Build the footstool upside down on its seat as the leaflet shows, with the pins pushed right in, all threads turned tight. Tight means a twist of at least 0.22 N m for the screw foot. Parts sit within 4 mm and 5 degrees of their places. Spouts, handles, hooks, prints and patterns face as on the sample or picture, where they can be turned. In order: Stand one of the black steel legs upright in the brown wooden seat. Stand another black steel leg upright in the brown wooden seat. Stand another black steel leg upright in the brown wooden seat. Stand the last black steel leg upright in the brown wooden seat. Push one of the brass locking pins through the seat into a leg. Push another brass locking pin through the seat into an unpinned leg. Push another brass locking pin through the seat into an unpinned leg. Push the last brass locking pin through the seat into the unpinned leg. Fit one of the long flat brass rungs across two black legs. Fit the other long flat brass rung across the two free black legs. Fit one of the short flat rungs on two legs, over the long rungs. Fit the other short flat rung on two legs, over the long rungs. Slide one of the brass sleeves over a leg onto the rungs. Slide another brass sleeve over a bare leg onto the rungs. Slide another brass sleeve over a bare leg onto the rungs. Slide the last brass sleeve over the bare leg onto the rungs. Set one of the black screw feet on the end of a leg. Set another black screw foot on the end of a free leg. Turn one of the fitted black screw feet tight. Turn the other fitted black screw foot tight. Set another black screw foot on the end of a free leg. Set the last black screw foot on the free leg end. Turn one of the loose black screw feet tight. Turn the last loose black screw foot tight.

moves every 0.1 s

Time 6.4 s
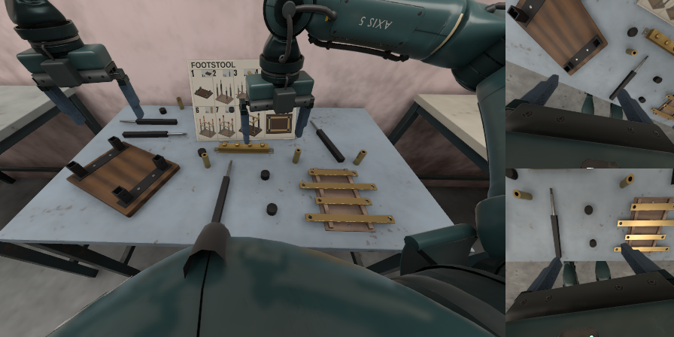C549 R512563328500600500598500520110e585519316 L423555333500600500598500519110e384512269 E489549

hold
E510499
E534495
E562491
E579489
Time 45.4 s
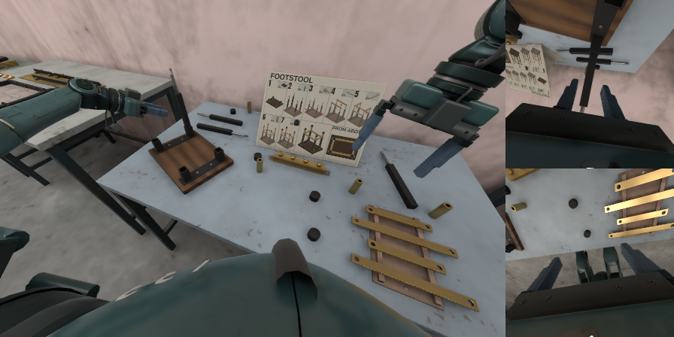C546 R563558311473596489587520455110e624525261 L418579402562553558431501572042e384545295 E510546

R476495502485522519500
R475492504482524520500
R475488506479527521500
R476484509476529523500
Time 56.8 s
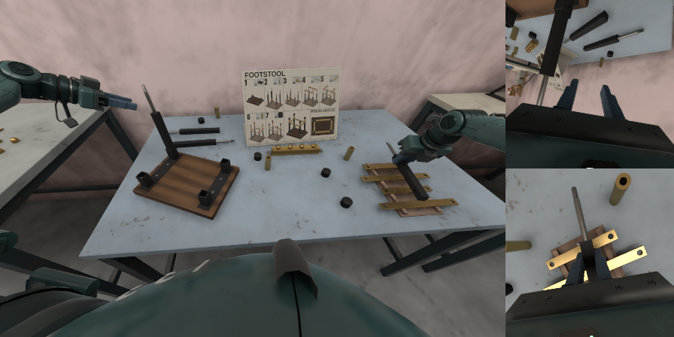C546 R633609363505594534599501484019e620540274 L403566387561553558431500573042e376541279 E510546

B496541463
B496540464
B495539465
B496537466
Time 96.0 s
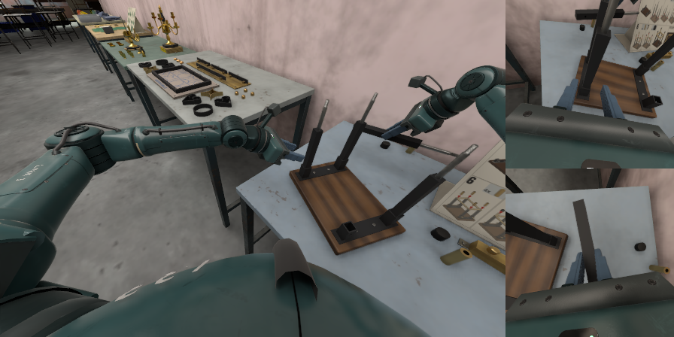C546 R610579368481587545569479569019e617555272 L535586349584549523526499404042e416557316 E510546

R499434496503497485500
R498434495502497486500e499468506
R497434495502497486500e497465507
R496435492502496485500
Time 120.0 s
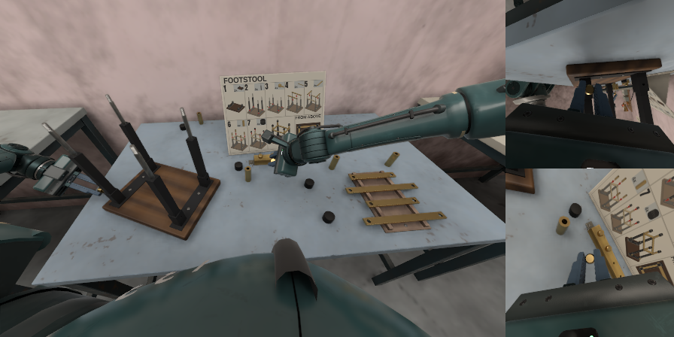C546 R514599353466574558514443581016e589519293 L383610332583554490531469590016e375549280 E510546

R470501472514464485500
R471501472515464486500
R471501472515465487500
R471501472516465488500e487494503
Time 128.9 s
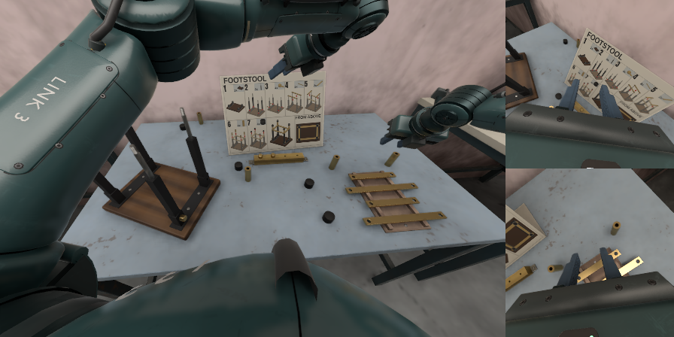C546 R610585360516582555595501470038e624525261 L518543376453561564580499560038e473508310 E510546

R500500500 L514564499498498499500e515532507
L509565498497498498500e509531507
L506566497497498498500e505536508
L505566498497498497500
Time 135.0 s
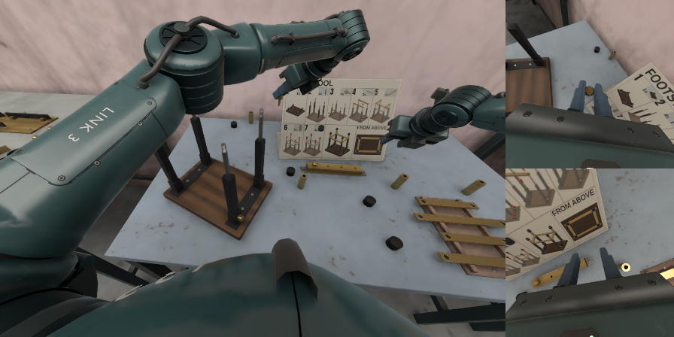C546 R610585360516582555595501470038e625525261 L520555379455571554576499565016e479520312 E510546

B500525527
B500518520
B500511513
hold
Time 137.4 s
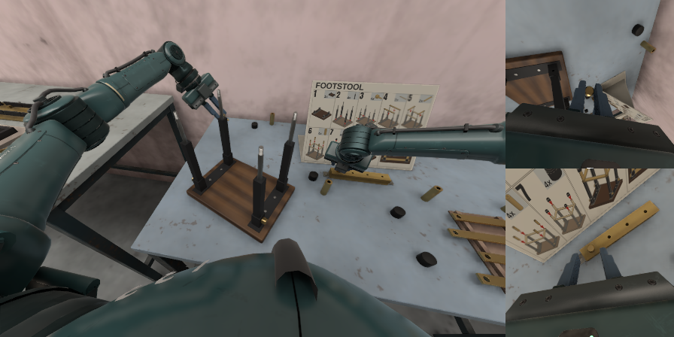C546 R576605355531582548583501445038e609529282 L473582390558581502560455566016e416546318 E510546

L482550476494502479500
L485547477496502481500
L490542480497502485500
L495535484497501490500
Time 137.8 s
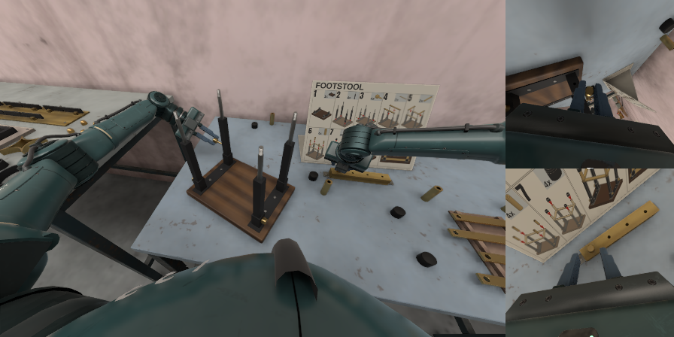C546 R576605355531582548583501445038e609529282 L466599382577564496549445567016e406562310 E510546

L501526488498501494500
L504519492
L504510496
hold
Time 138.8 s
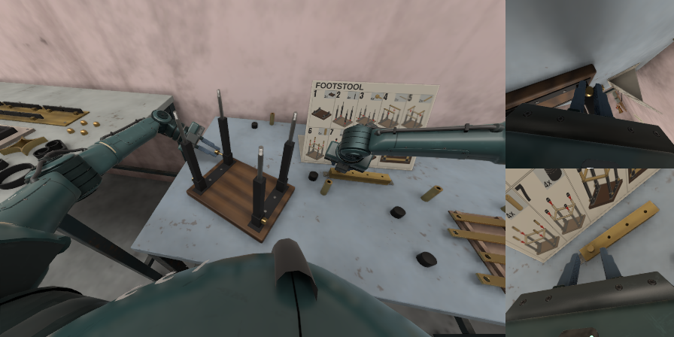C546 R576605355531582548583501445038e609529282 L467610377581558494546443568016e406568307 E510546

hold
R502505503
R504510505
R506516508
R507519510500500501500
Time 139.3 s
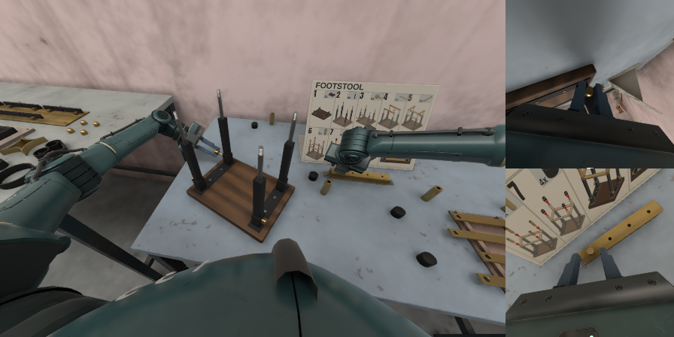C546 R577609357531582548583501445038e608532283 L467610377581558494546443568016e406568307 E510546

R507517509
R505511506
R502505503
hold
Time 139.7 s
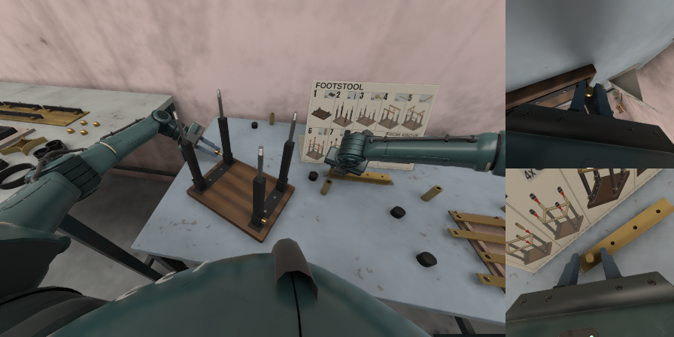C546 R579614359531582548583501444038e608535284 L467610377581558494546443568016e406568307 E510546

hold
R499499500500500500462
hold
R500500500
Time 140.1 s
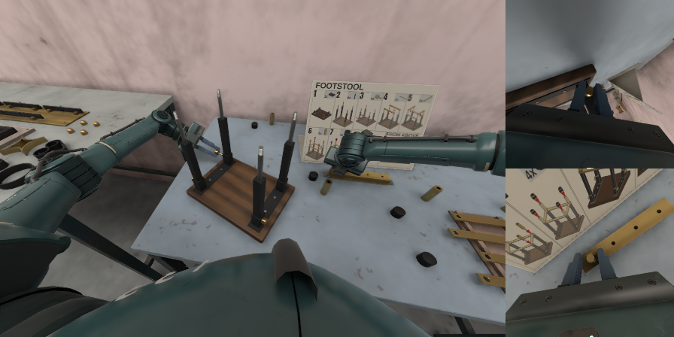C546 R579614360531582548583501445028e608535284 L467610377581558494546443568016e406568307 E510546

hold
hold
hold
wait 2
R500495500
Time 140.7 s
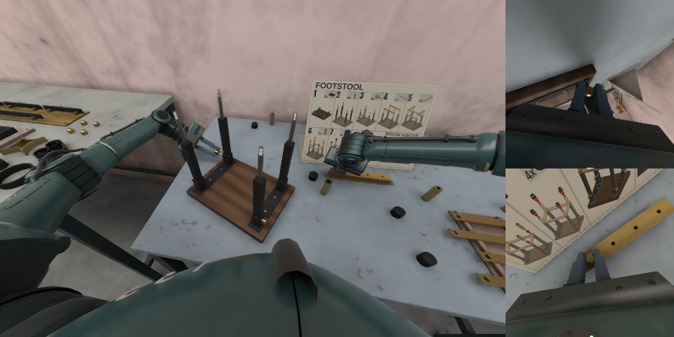C546 R579614359531582548583501445016e608535284 L467610377581558494546443568016e406568307 E510546

R500488500
R500482500e501489498
R499479500500501501500e501486497
R497473497499503504500 Le499497502
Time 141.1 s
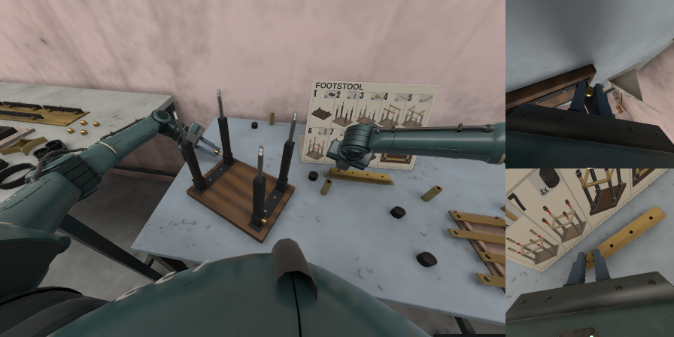C546 R579606359530583548583502444016e608531283 L467609377581558494546443568016e406567307 E510546

R493468494498506509500
R486466488496512518500
R480469484495518525500
R476477481495522528500
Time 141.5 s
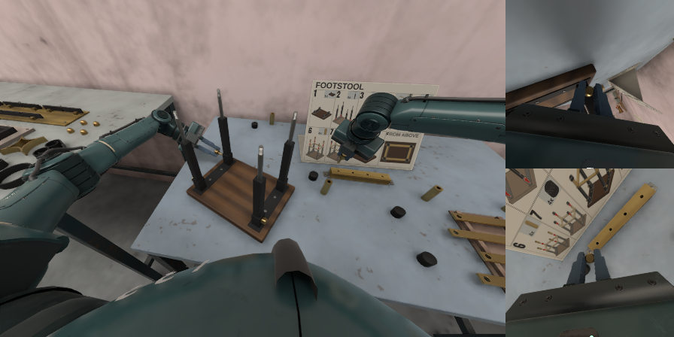C546 R574594355517590540571517432016e612526279 L467609377581558494546443568016e405566308 E510546

R475487480495524529500e511501488
R474497480496524530500e513507487
R474501482497524531500e515512485
R474505482497523531500e516516483
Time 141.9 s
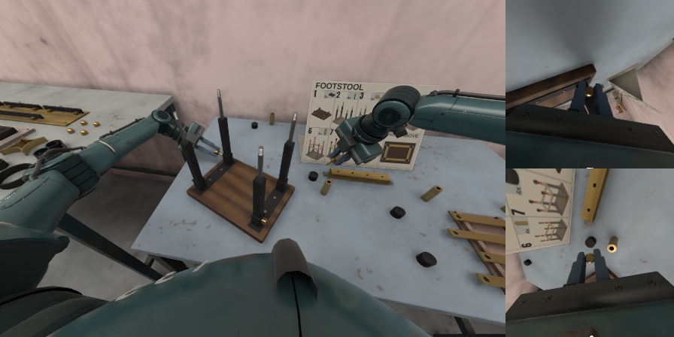C546 R562591346486593533526536410016e617529273 L467610377581558494546443568016e405567308 E510546

R474508482497523530500e515516482
R474511482495523531500
R474512482494522531500 L500499500
R474513482493521531500
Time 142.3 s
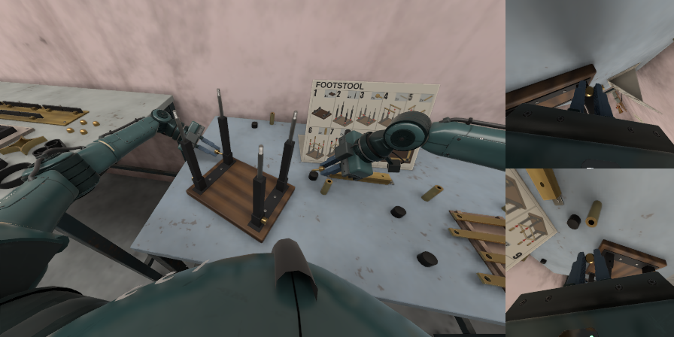C546 R551595339458583536481531407016e623536266 L467609377581558494546443568016e405566308 E510546

R474514482491520531500
R474516482489519532500
R474518483488517531500e505521488
R475520486488514527500
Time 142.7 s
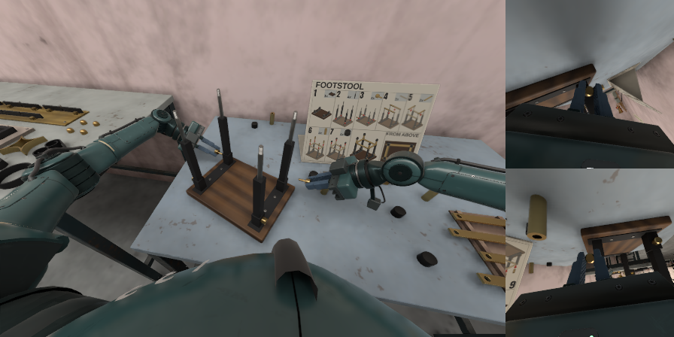C546 R541602332434565538449500414016e627546259 L467609377581558494546443568016e405566308 E510546

R478520491490510522500
R483518497494506514500
R489514501497502506500
R495508502
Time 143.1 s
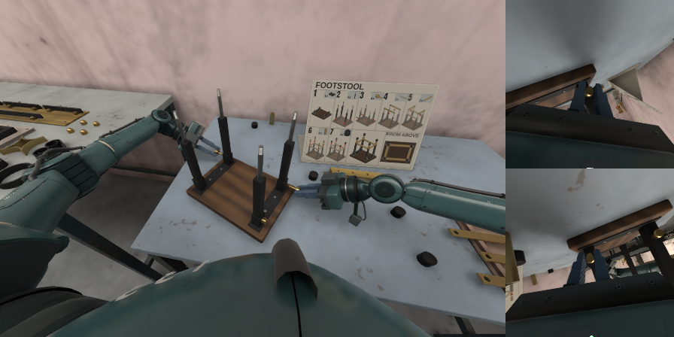C546 R535609331427556539445484418016e625553260 L467609377581558494546443568016e405566308 E510546

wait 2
R500500500
hold
R498499501501500500500 L502500499
R496498503 L505500498
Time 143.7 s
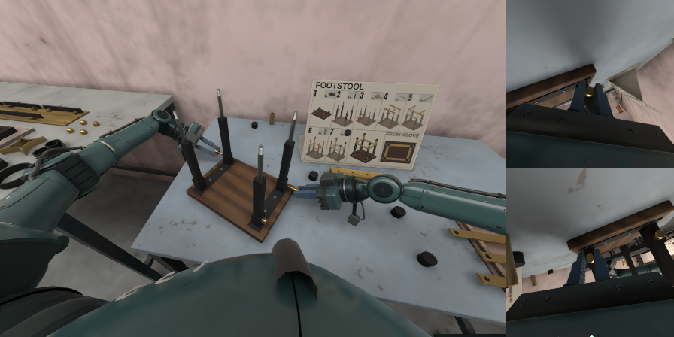C546 R534609331427556539445484418016e625554261 L467609377581558494546443568016e405567308 E510546

R495499504 L506500497
R495500504 L506500497
R495500504 L505500496
R494500504 L507500495
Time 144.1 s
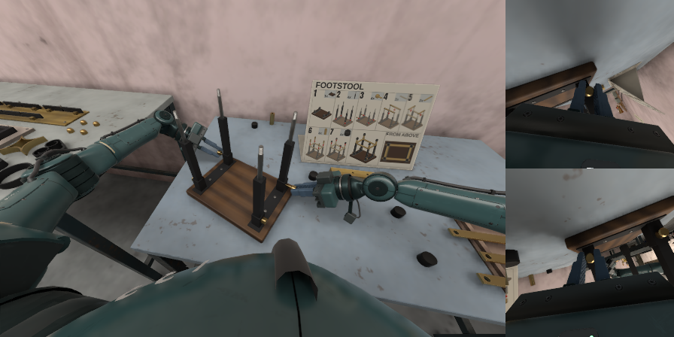C546 R532609333427556539445485418016e624554263 L470609376581558494546443568016e405567307 E510546

R493500505 L508500494
R491500506 L511500493
R493500504
hold
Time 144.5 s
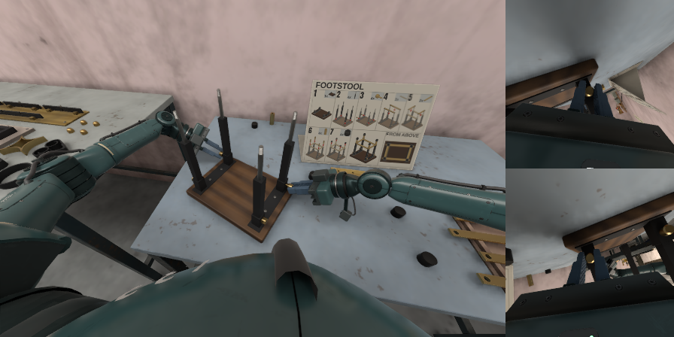C546 R530608334427556539445485418016e622553265 L472609374581558495546443568016e404567306 E510546

L503500498
hold
R498500501 L504500498
R495500503500501501500 L506500496
R492500505 L509500494
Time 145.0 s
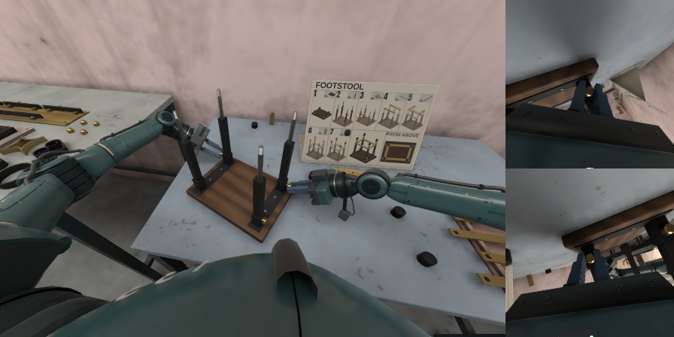C546 R529608335427556539444485418016e622553266 L472609374581558495546443568016e403567306 E510546

R490500506 L511500493499501499500
R490500506 L511500493
R492500505 L509500494
hold
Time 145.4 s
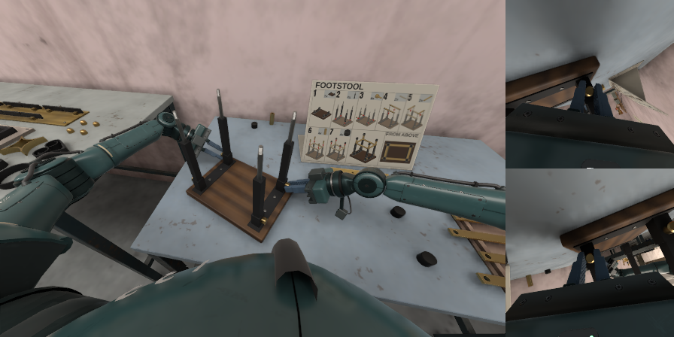C546 R528608336427556539444484418016e621553268 L474609373581559496545443569016e403568305 E510546

R495500503 L506500496
R498500501 L504500498
R499500501 L503500498
hold
hold
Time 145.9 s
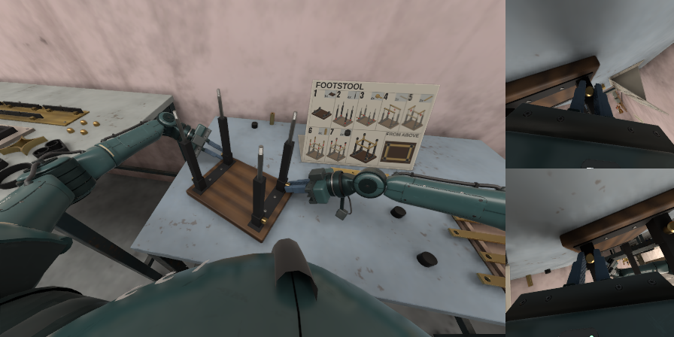C546 R528608335427556539444484419016e621554267 L474609373581558494545443568016e403568306 E510546

R498500501500500500515 L502500499500501499515
hold
hold
L501500499
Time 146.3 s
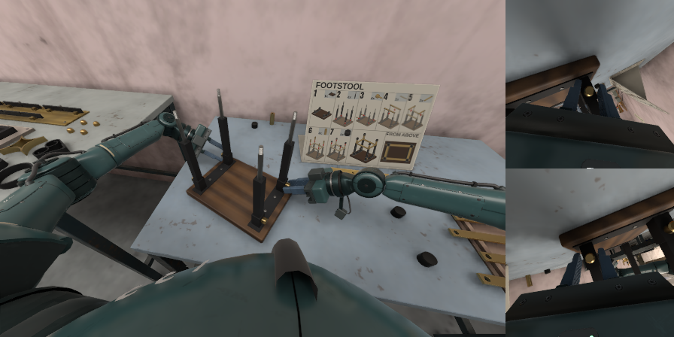C546 R527608336427556539444484418031e621554268 L474609373582557494545443568031e404568306 E510546

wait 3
R501500499
hold
hold
R501500500
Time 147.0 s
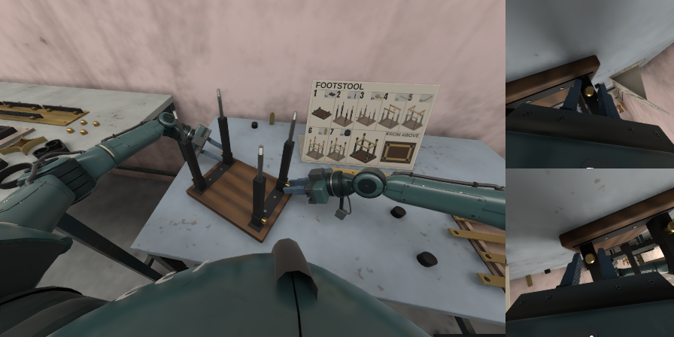C546 R528608336427556539444484418031e621554267 L474609373582557494546443568031e404568306 E510546

hold
hold
E498499
E481489
E455473
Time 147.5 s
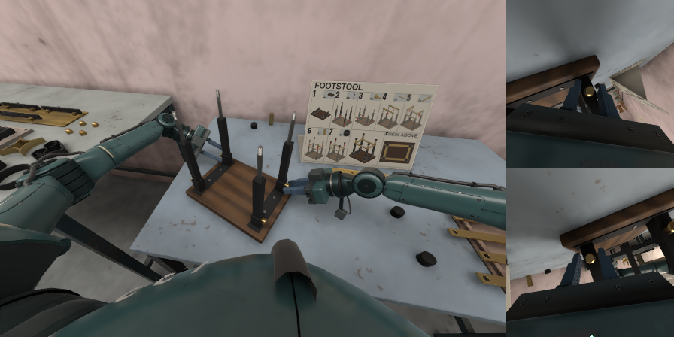C546 R526609336426556538445484418031e621554269 L472609372582557495545443569031e402568304 E509545

E430458
E423454
E439464
hold
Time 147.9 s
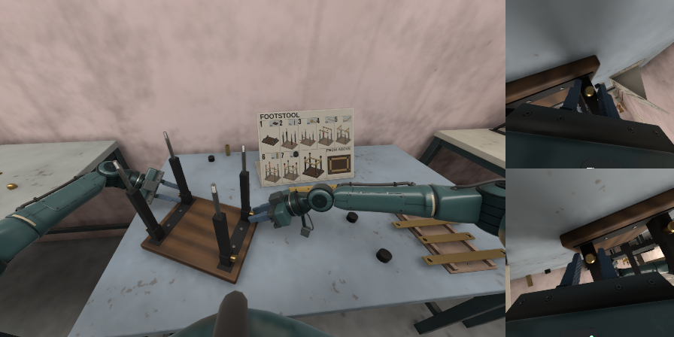C536 R496612338419556516470484406031e605557299 L434613358580557518524443578031e386572273 E493536

hold
hold
hold
hold
hold
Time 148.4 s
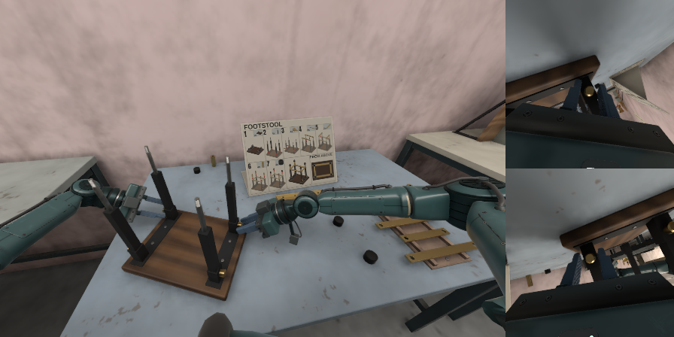C534 R490613337418556512475484404031e601558305 L427613354579557522519443580031e384572267 E490534

R506496499 L497497499
R514492498501499500503 L492493497
R526488498505496498500 L482486495
R537488496510493495500 L474481493
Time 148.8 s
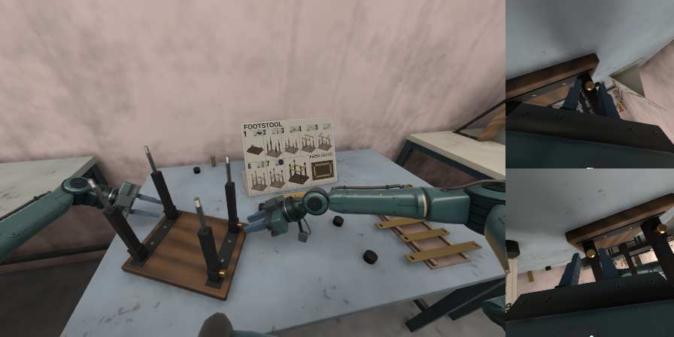C534 R498609336419557512478489403034e606557301 L422610352579557522519443579031e382571265 E490534

R547492495517486490500 L470478492
R552497495523480486500e527488472 L471478491
R553501495526476485500e524487472 L478483494
R553502495526474484500 L486490496
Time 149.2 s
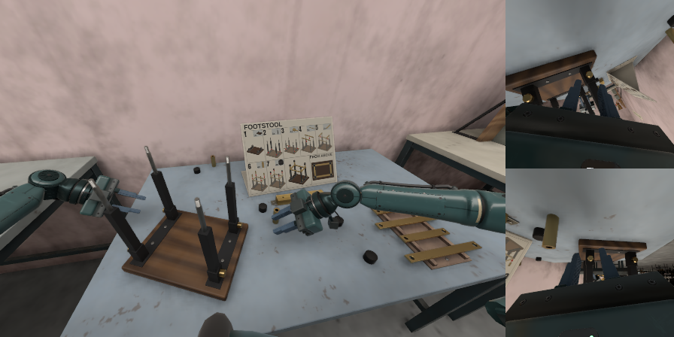C534 R519608334428568511507523403034e618552289 L412602349579557522519442579031e379567263 E490534

R553503495524473484500 L494496498
R553503496523471484500
R553502496522470485500
R553502496521469485500 L500500500
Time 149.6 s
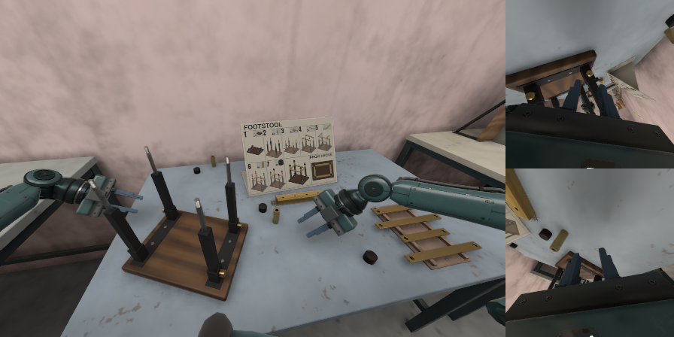C534 R541609332440580509551546427034e625549278 L411602349579557522519443580031e378566262 E490534

R553502495520469485500
R553502495518468485500
R553502496517467485500
R553502496515466485500
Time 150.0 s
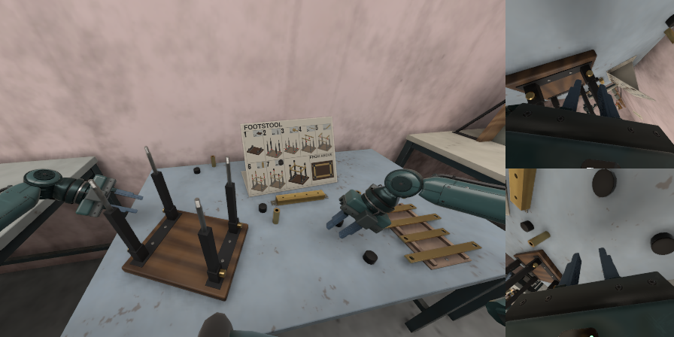C534 R563610330456589507585545471034e629546267 L411602349579557522519443580031e378566262 E490534

R554501495513465486500
R554501495512464486500
R554502495511463487500
R554501495509463488500
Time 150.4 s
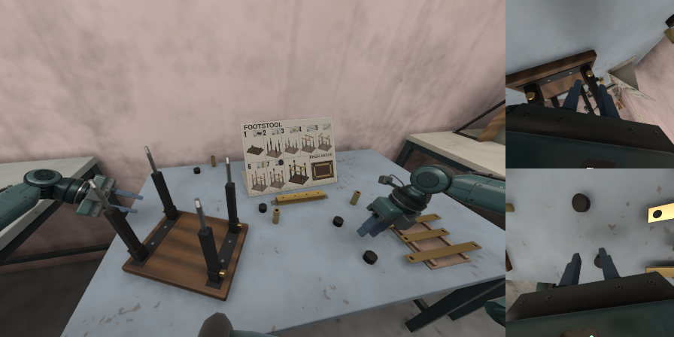C534 R585610328471596504593527524034e631545259 L411602349579557522519443580031e378566262 E490534

R554501495508462489500
R554501495507462489500
R554501495506461490500e503500487
R554501496505461491500e501502488 Le499497500
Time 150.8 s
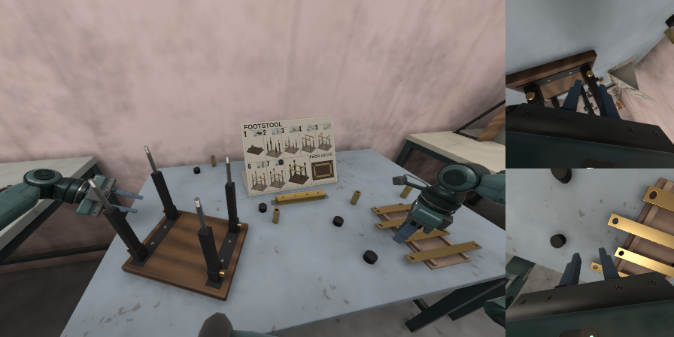C534 R605610326483598502574512566034e632543254 L411601349579557522519443580031e378566262 E490534

R555501496505461492500
R554501496504461492500
R554502495503461492500 L500501500
R552501496502461494500
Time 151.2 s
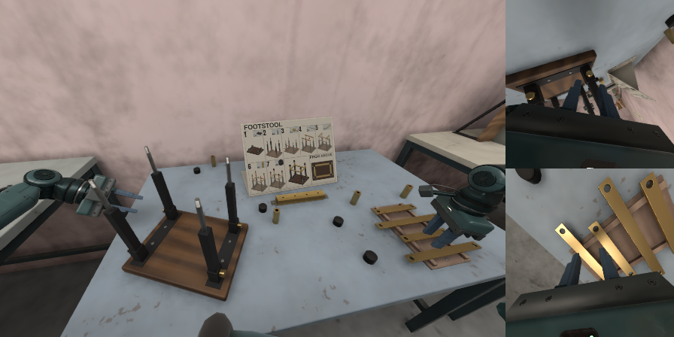C534 R627611324493600501529501596034e633543250 L411602349579557522519443580031e378566262 E490534

R547501496501465495500
R539501496500471496500
R527501498500480497500
R517500499500487498500
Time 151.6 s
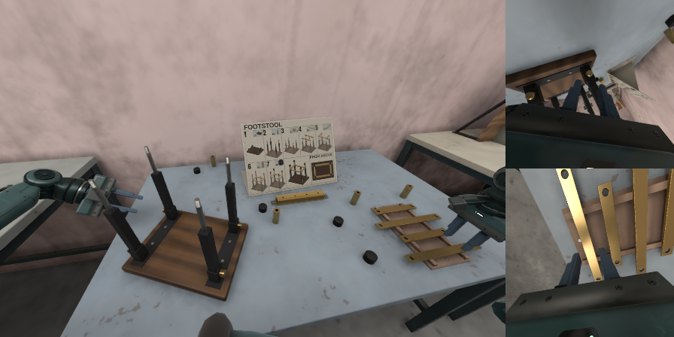C534 R645612322499600501486499599034e632543250 L411601349579557522519443580031e378566262 E490534

R508500500
R503500500500498499500
hold
R499500500
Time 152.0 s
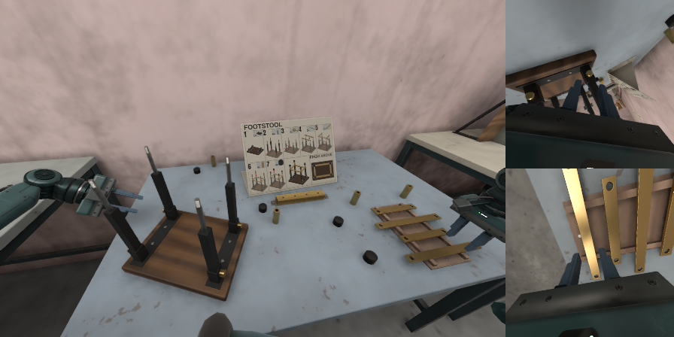C534 R646612322500600501482499598034e633543250 L411601349579557522520443580031e378566262 E490534

R499501500
R500506500
R500513499
R499520499500500501500
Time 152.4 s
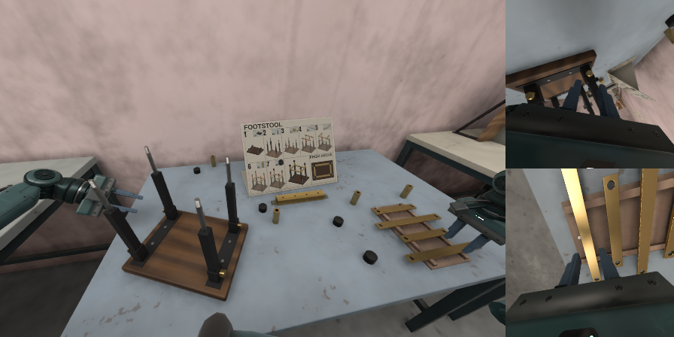C534 R646615322500600501482499598034e632543250 L411601349579557522520443580031e378566262 E490534

R499524499
R500521499
R500515499
R500507500
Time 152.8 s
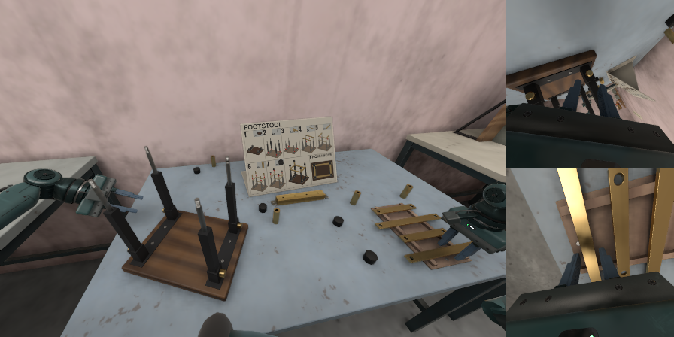C534 R646623322499600501482499598034e632543252 L411601349579557522520443580031e378566262 E490534

R500502500
R500500500
R500500500501500500466
hold
hold
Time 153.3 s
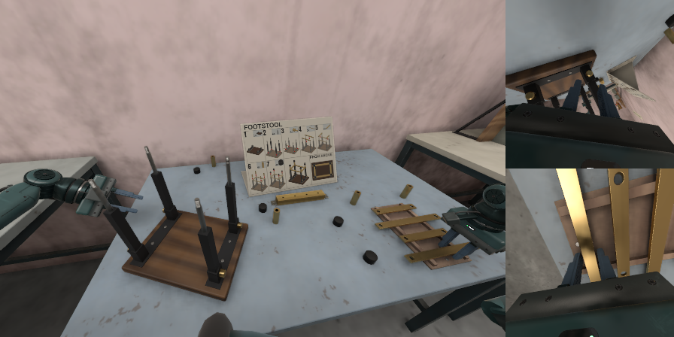C534 R646623322499600502482498598023e632543252 L411601349579557522520443580031e378566262 E490534

hold
hold
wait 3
R500493500
R499484500
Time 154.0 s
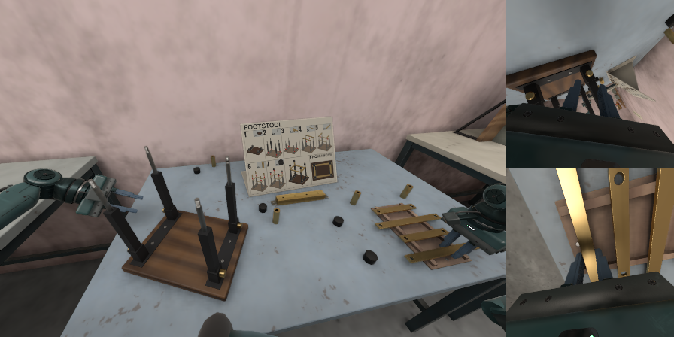C534 R646622322499600501482499598021e632543252 L411601349579557522520443580031e378566262 E490534

R493472500500501500500
R484464499e502500488
R470461498500501500500e501501488
R458464497500502500500
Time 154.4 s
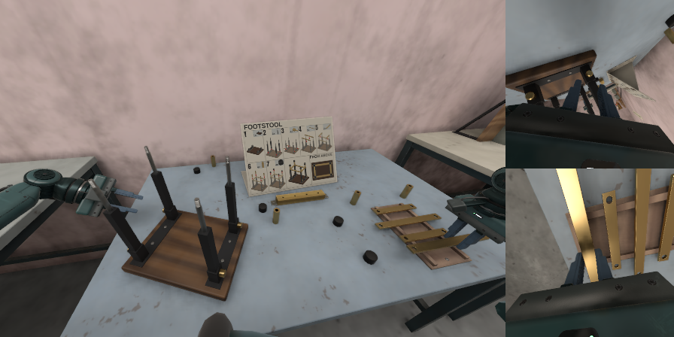C534 R641611321500600502483498599021e633543247 L411601349579557522520443580031e378566262 E490534

R449469496
R444472496499502501500
R442473496499502501500
R442473497500502501500
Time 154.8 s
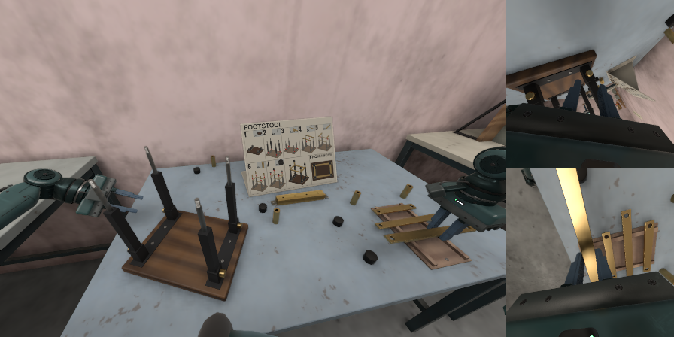C534 R617597319500600501486499599021e633543246 L411601349579557522520443580031e378566262 E490534

R442473496500502501500
R442473496500503501500
R442474496
R442474496499502501500
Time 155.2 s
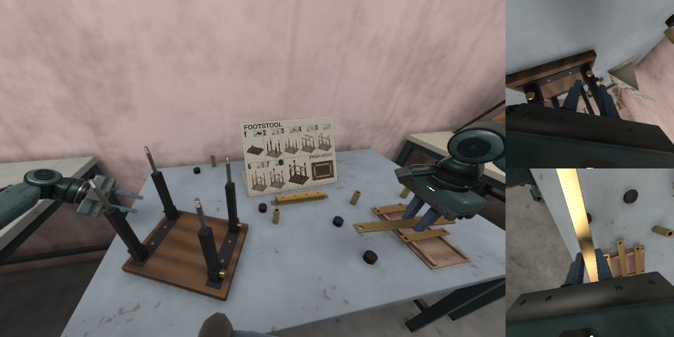C534 R594586318500600501490499599021e632543254 L411602349579557522520443580031e378566262 E490534

R442473496499502501500
R442473496500502500500
R443473496500502500500
R443473496500503501500e477490551
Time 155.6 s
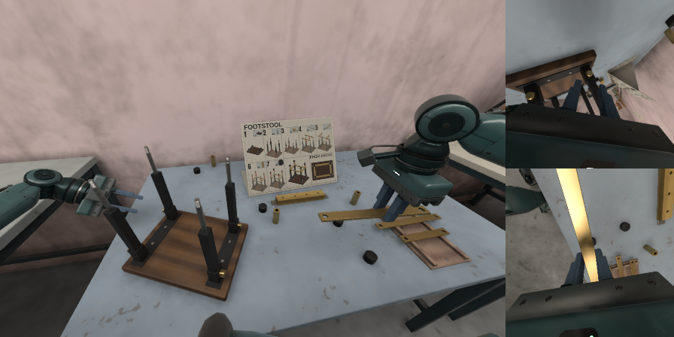C534 R573577316500600501492499600021e627543273 L411602349579557522520443580031e378566262 E490534

R442473496e473485551
R443473496500502501500
R443474496499502500500e462480549
R443473496499503500500e459470542
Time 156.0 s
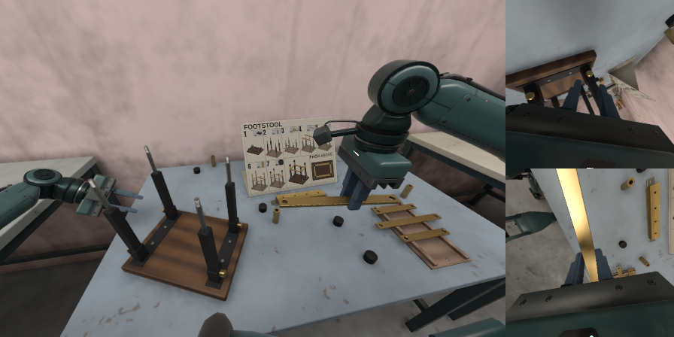C534 R547564314500600500496500600021e614535294 L411601349579557522520443580031e378566262 E490534

R443474496500503500500e458460532
R443474496e454462527
R442475496500502501500e449468525
R441477496500503501500e449465517
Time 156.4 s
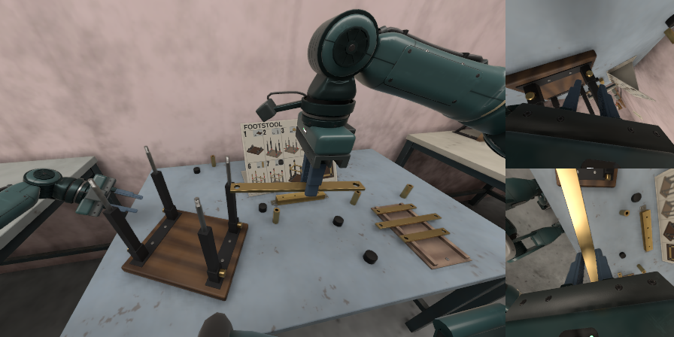C534 R523553313500600500499500600021e594520307 L411601349579557522520443580031e378566262 E490534

R441480495500504501500e448465511
R440483495501505501500e446472509
R439486496500505501500e443480508
R439488496500505501500e442484504
